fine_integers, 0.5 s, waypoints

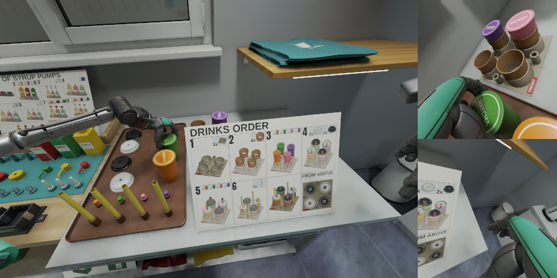R 426 -284 235, 0 0 -100, 89 -46 0, 96, tips 15 -12 123, 21 106 124, 4 106 125, -13 107 122, -28 104 102. L 538 315 97, 1 0 -100, -98 21 -1, 66, tips 15 -5 124, 24 -86 125, 7 -86 125, -10 -40 66, -22 -39 59. Base. Camera 152 24 483, 73 23 -64, 27 -96 -4
42614,-28420,23482,26794,16375,-24,9600,1495,-1203,12307,2110,10563,12424,396,10632,12533,-1254,10667,12163,-2813,10436,10223,53792,31454,9746,-19668,24364,-59,6612,1545,-455,12434,2375,-8581,12536,664,-8554,12533,-955,-3993,6627,-2152,-3935,5943,0,0,0

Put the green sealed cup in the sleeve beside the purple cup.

42602,-28416,23490,26792,16375,-21,9600,1492,-1200,12307,2113,10562,12425,393,10631,12533,-1256,10666,12164,-2815,10434,10224,54713,31151,12873,-19665,24342,-73,4907,1532,-2245,12337,2274,-7804,12527,664,-7761,12430,-949,-4021,6120,-2076,-3939,5492,14,-7,4
